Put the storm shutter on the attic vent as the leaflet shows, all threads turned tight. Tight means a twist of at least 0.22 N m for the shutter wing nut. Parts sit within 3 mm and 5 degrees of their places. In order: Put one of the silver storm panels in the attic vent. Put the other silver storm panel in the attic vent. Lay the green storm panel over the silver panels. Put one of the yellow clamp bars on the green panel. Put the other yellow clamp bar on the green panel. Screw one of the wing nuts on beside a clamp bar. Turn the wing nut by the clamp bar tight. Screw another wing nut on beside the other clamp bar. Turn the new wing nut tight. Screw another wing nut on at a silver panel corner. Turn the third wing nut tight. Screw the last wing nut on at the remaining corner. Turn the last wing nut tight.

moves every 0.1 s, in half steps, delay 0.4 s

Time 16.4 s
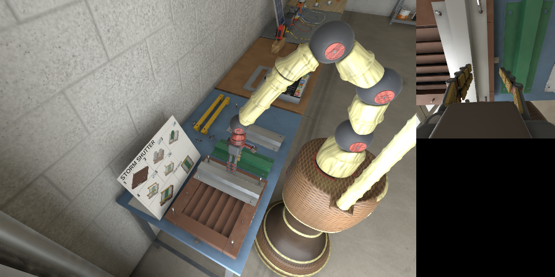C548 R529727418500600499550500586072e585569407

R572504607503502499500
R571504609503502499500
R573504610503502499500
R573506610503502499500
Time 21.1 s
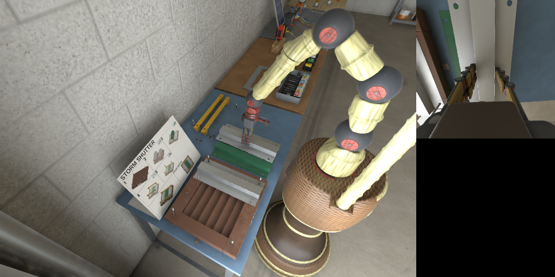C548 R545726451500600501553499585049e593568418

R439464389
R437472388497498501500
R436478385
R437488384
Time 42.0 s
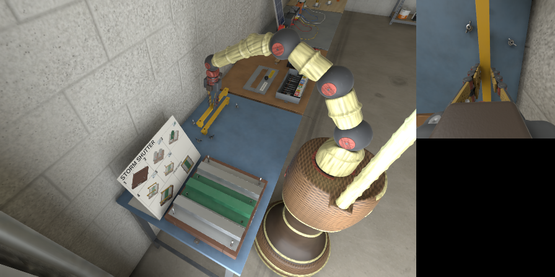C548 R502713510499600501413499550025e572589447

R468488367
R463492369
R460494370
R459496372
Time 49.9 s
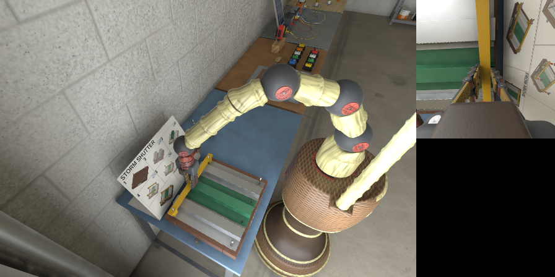C548 R470732391501600502413500549027e550594392

hold
R506468511
R512440529
R521432568499500502503
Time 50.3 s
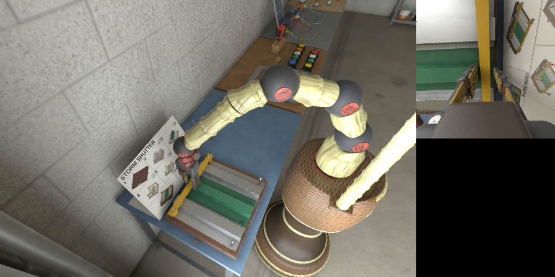C548 R470732391501600502413500549042e550594392

R533452601
R536474624
R538490629
R538498629
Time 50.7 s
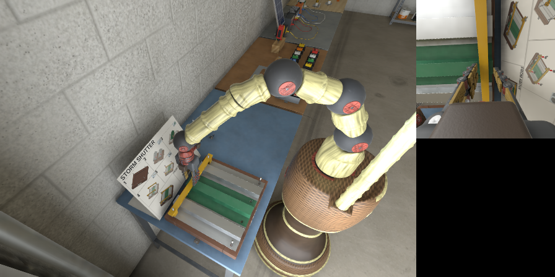C548 R472723398501600502413500549042e554588395

R541500628
R541500628
R540500630500500500500
R537500631
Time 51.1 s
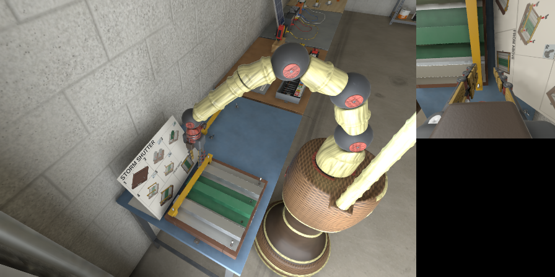C548 R479721424500600501413500549045e559585408

R537500631
R540500630
R541502628
R538500629502498501500
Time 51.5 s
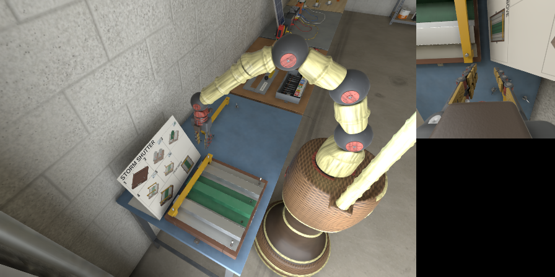C548 R487721452500600500413500549045e563585422

R538500629
R537500631
R540500630
R538500629500500500500
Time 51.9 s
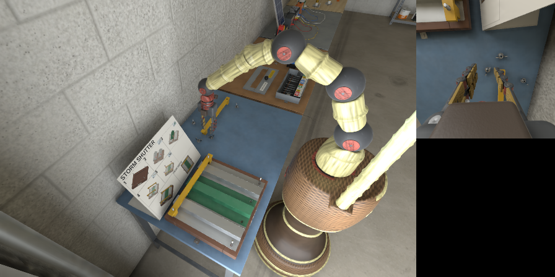C548 R495722479501600500413500549045e566588436

R539500628
R537502627
R536500620
R528500597
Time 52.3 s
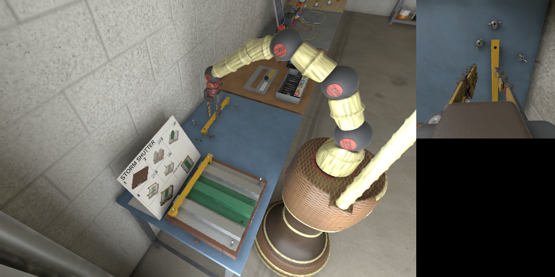C548 R503723507500600500412500548045e569594450

R521498568
R512496533
hold
R500496496502500501500
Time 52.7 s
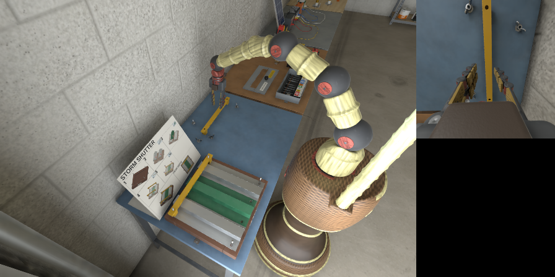C548 R510724532500600499412501548045e572603463

hold
R500500496
R492514483
R484530467
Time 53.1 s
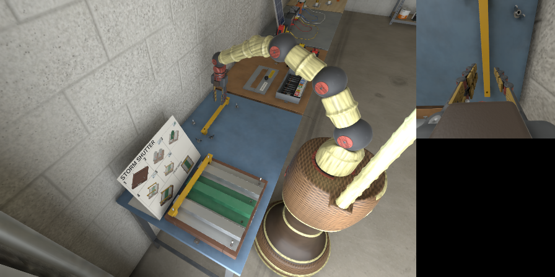C548 R511724536500600500412500548045e572605466

R478544454
R474548454
R483546464
R492542477500500500460
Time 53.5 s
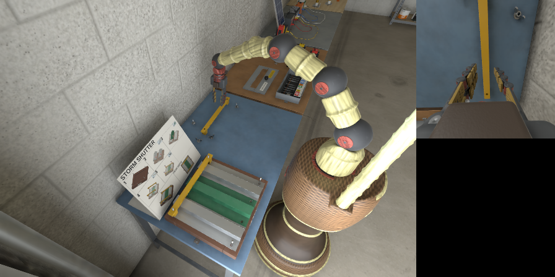C548 R510727534500600500413500548045e571606465

R498536488500500500460
R500532496501500503460
R501518498
R503504499500500500460
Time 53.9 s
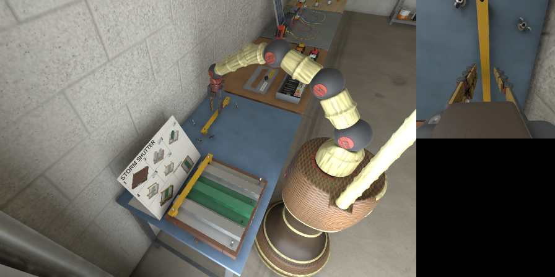C548 R505738527501600500412501548045e567610463

R503496499500500500464
hold
R501496498
hold
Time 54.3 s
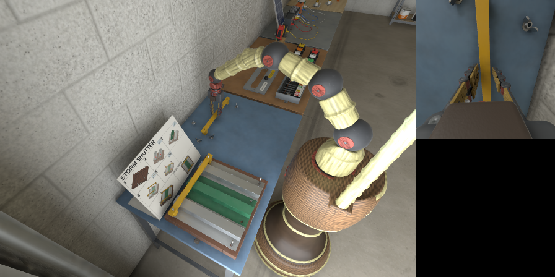C548 R505743526500600500412500548028e566613464

hold
hold
R502496496
R500496496
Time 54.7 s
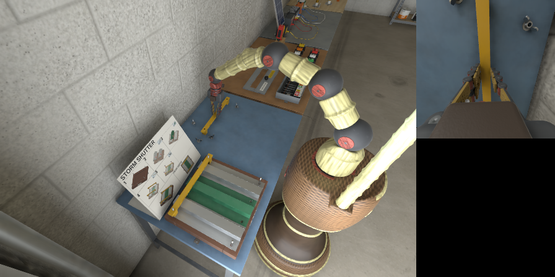C548 R505743526500600500412500548025e566613464

R498496495
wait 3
R504472486
R506446472
R509418443
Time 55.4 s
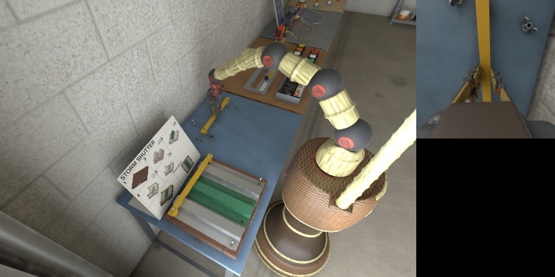C548 R505743526500600500412500548025e566613464

R516408413
R518412392
R517422383
R518434377
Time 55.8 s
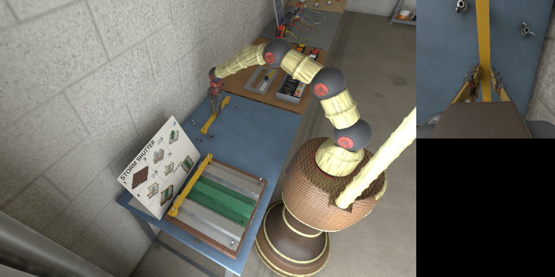C548 R506734520499600500413499549025e568604459

R520444373
R522454372
R524462369
R523470366
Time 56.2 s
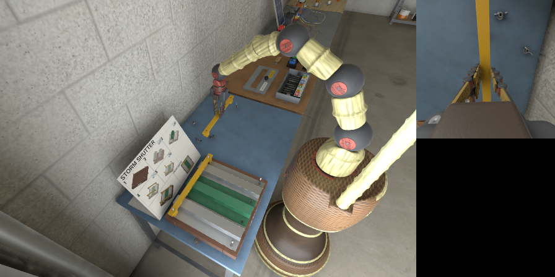C548 R510719497499600501413499549025e575585443

R523478364
R523484366498500499500
R523490364
R523494364
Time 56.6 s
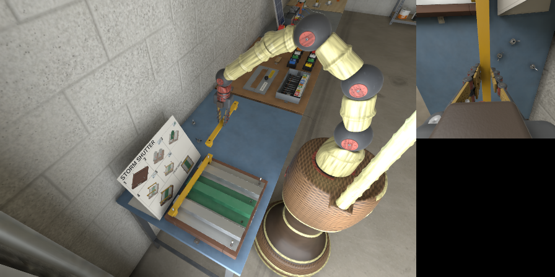C548 R514711469499600501413499549025e582573426

R525494365
R524494367
R524494367498500499500
R523496366
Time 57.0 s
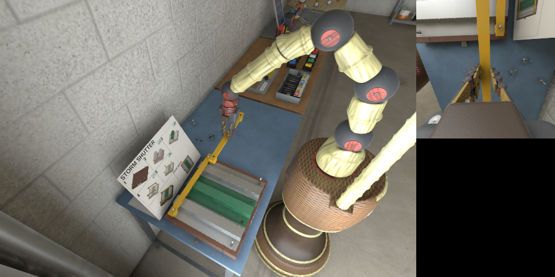C548 R519710441499600501413499549025e589567412

R523496364
R523496364
R525496365
R523494366
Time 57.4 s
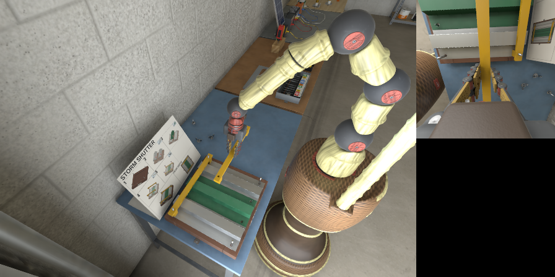C548 R523710412500600502413499549025e594563400

R525496365
R524500367
R521506374
R516516402
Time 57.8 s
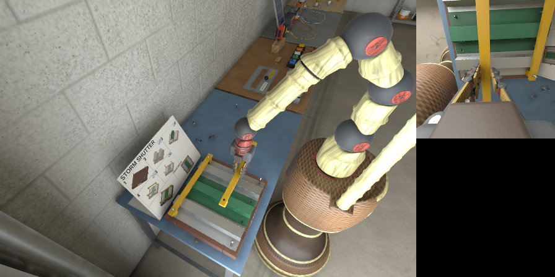C548 R528710384500600502413499549025e597562390

R512524436
R507516468
hold
hold
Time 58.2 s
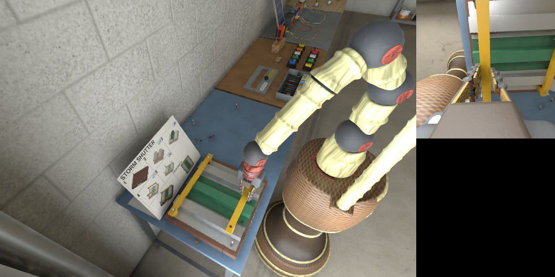C548 R532712359500600502413499549025e597563381

hold
hold
hold
R502496501
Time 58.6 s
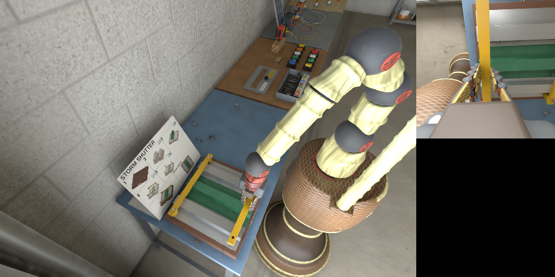C548 R533715355500600500413500549025e595565379

hold
hold
hold
R506500502
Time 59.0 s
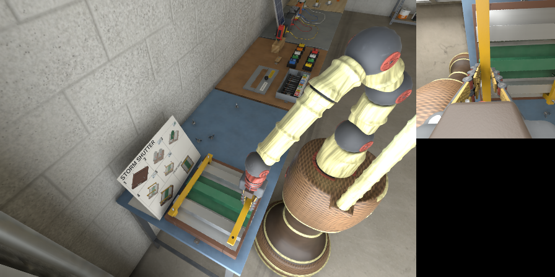C548 R533715355500600500413500549025e595565379

R507506503
R506508502
R504506502
R502508501
R502510501
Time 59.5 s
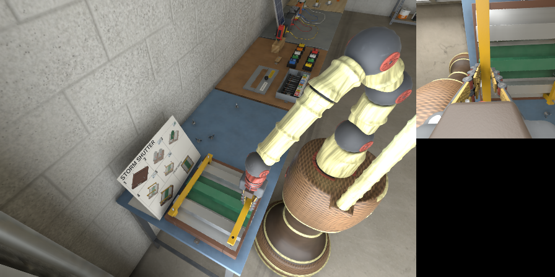C548 R533716355500600500413500549025e595565379

R502510501
R502510501
hold
hold
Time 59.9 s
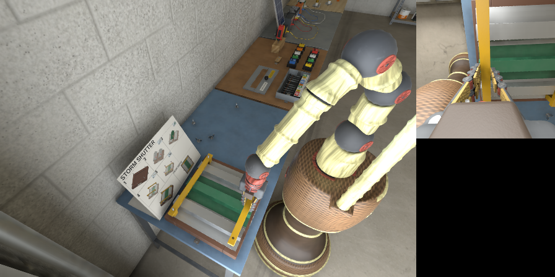C548 R533719355500600500413500549025e593566378

hold
hold
hold
R504496502
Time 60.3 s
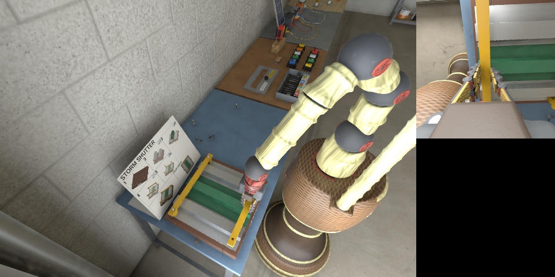C548 R533721355500600500413500549025e591567377

hold
R504494502
hold
R504494502
hold
R504496502
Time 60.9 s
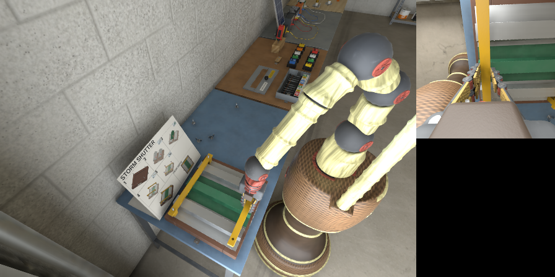C548 R533721355500600500413500549025e591567377

R503498499
R503502499
R502502501
R504502502
R502502501
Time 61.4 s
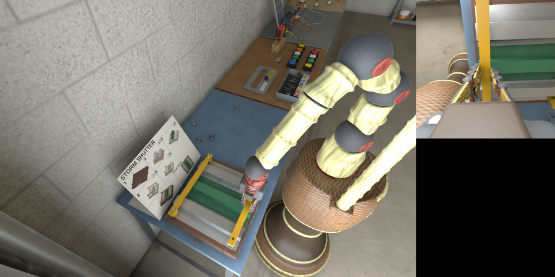C548 R534721355500600500413500549025e591567377

R504502502
R502498501
hold
hold
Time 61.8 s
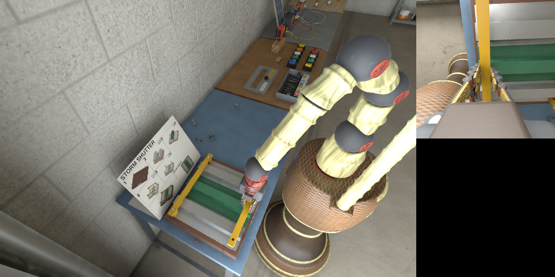C548 R534723355500600500413500549025e590568377

R504502502
R502508501
R502512501
R503510499
R504510500
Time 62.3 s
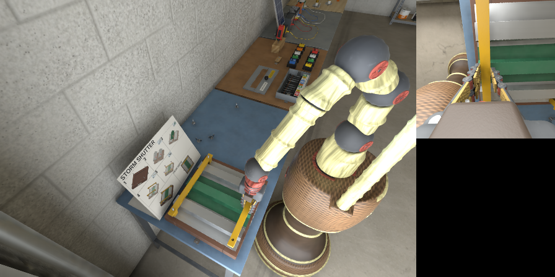C548 R533724355500600500413500549025e589569377

R504508502
R502506501
R502504501
R502500501
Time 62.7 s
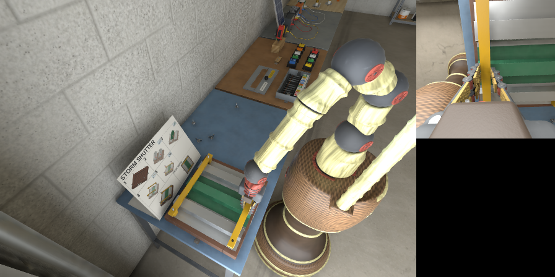C548 R533727355500600500413500549025e587571376

R501500503
R502500501
R504502500
R504504500
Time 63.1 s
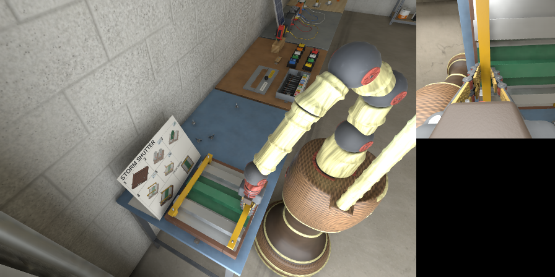C548 R533729355500600500413500549025e586571375

R504506502
hold
hold
R504498502
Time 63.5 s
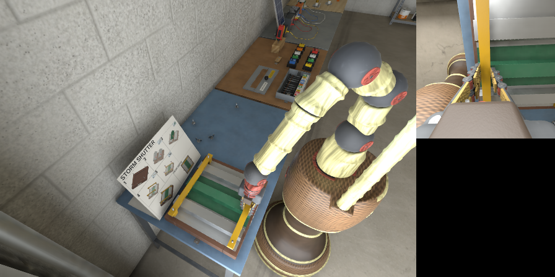C548 R533729355500600500413500549025e586572375

R504492502
hold
hold
R504496500
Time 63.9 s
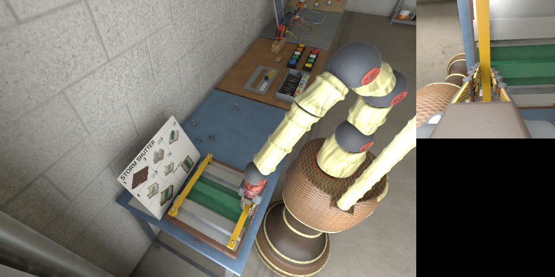C548 R533729355500600500413500549025e586572375

R503498499
R502500501
R501500503
R502500501
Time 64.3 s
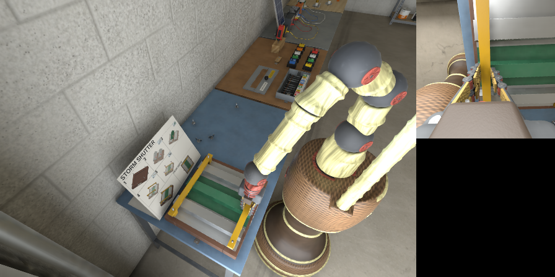C548 R534729355500600500413500549025e586571375

R504498500
R504498500
R504498502
hold
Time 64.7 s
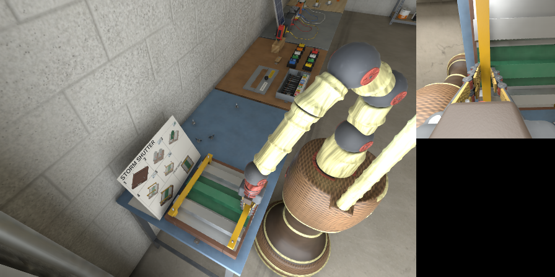C548 R533730355500600500413500549025e585572375

hold
hold
R502502501500500500517
R502508501
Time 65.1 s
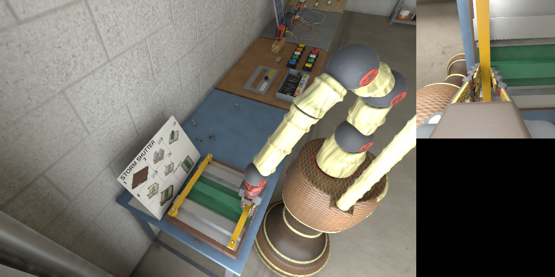C548 R534731355500600500413500549025e585572375

R502506501
R502498501
hold
hold
hold
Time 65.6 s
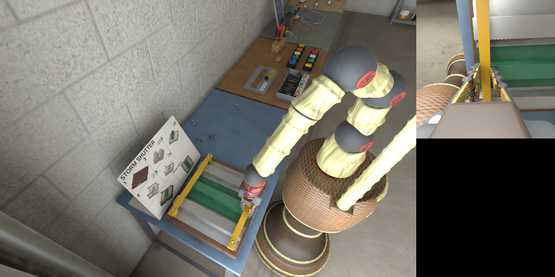C548 R533732355500600500413500549031e584573375

hold
R503468514
R506442533500498500492
R508438573499494502500
R511460611500490500500
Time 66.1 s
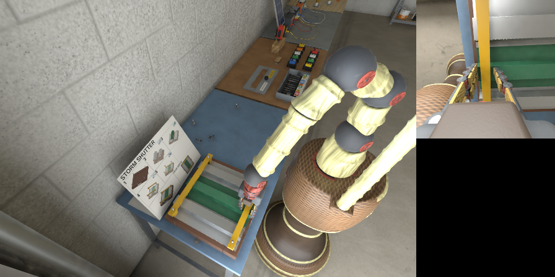C548 R533732355500600500413500549042e584573375

R509484632500488500500
R506500638503488499500
R508510638504488500500
R509510637504488500500
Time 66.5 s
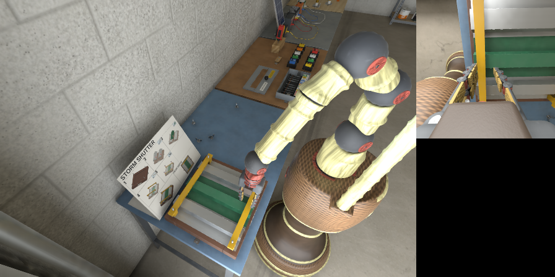C548 R535722369499600499411500545042e592566384

R513510638504486502500
R512510640502486501500
R512510640503488499500
R510512639504488500500
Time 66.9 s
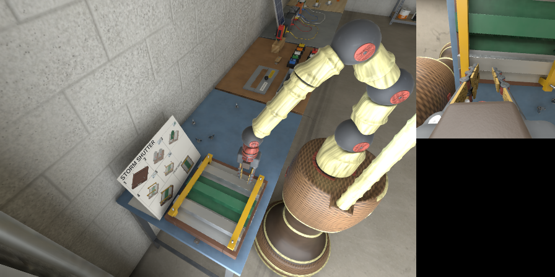C548 R535724398500600499407500537034e592566396

R510512639504488500500
R510512639504488500500
R510510639504488500500
R512510640502488501500
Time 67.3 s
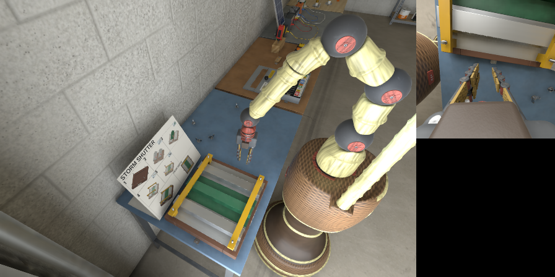C548 R537726427500600499404500528034e590569410

R509510641502486501500
R509512641504486500500
R510512639504488500500
R510512639503488499500
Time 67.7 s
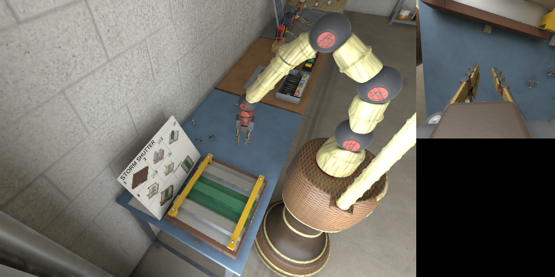C548 R539729456500600499402500520034e588573425

R509510641503488499500
R510512639503488499500
R508510638504488502500
R508512638504486502500
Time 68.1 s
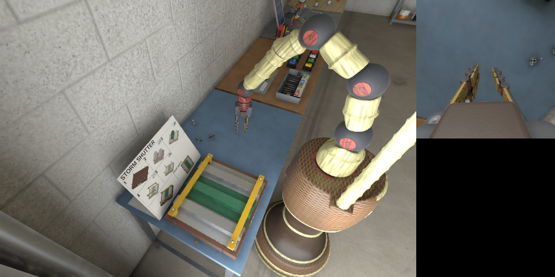C548 R541731485500600499401500510034e587580441

R508510638502486501500
R509512637503488499500
R507510636504488500500
R506510629504488500500
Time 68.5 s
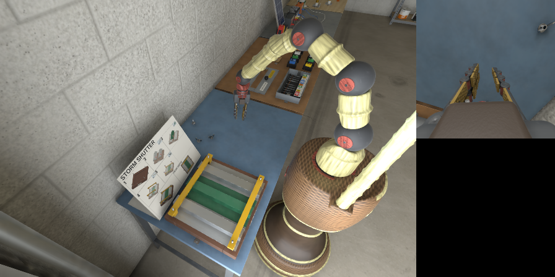C548 R542734515500600499400500501034e587590457

R504508606502490501500
R504506576502494501500
R503502538
hold
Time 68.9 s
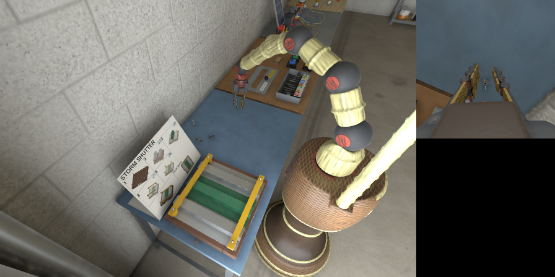C548 R544737543500600499400500492034e587603472

hold
R500496496
hold
hold
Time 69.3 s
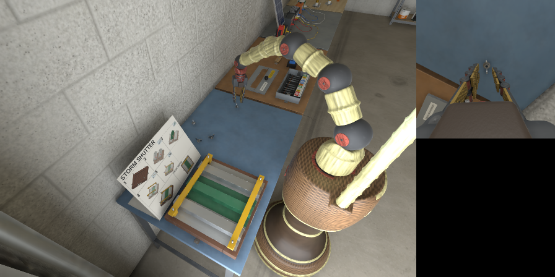C548 R545738554500600499401500489034e588609478

R499498497
R497496497
hold
hold
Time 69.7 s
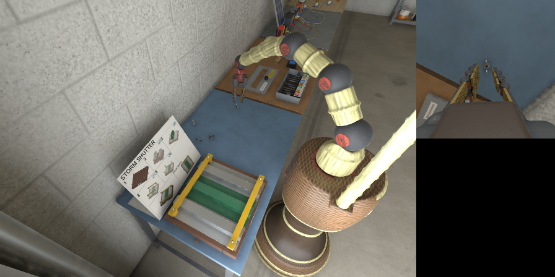C548 R544738554500600500401500489034e587610478

hold
R500514496500498500500
R500530496
R500540496
R500534500502500501466
